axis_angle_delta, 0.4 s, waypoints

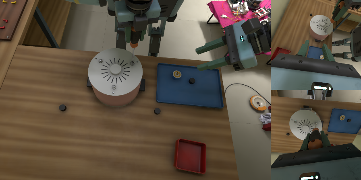R 346 -28 291, 0 0 -100, -30 95 0, 32. L 425 165 323, 1 -71 -71, -100 -1 0, 46. Base. Camera 718 -32 730, -40 4 -92, -7 100 7

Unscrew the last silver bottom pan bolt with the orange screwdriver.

right position: 0.0 0.0 0.1; rotation: 0.00 0.00 -1.00 51.1; gripper: 0.0
left position: 0.0 0.0 0.0; rotation: 0.03 -0.31 -0.95 0.1
base: 0.0 0.0 0.0
